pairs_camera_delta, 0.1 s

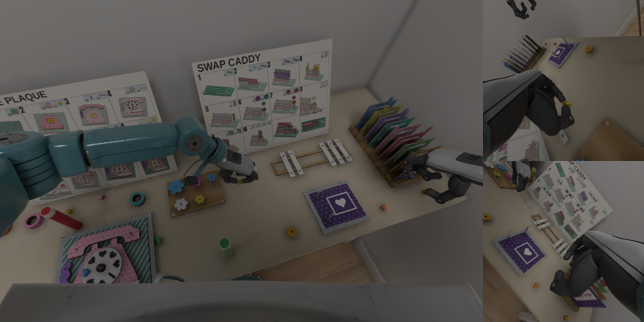R 391 55 482, -1 54 84, -50 -73 46, 16, tips 17 25 107, 17 68 108, 6 44 74. L -4 60 627, 0 54 84, -100 2 -1, 3, tips 18 -33 106, 18 -58 109, 7 -45 63. Base. Head 0 57. Camera 1388, 0 -54 -84

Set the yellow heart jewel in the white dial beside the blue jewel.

R: position x=+0 y=+0 z=+0 grip=+1 thumb thumb_x=+0 thumb_y=+0 thumb_z=+0 index index_x=+0 index_y=+1 index_z=+0 middle middle_x=+0 middle_y=+0 middle_z=+0 | L: position x=-42 y=+23 z=-22 rotation rx=-0.4 ry=+4.9 rz=+7.6 grip=-3 thumb thumb_x=+0 thumb_y=-4 thumb_z=-2 index index_x=+1 index_y=+6 index_z=-3 middle middle_x=+0 middle_y=+0 middle_z=+0 | base forward=+0 left=+0 turn_left=+0.0
